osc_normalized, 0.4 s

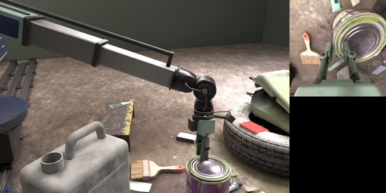R 787 -488 168, -1 -7 -100, -15 -99 7, 25. Base. Camera 363 -1138 654, 30 89 -35, 94 -33 -1

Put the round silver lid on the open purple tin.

[-0.002, -0.032, 0.090, -0.002, 0.004, 0.000, 0.48, 0.000, 0.000, 0.000]
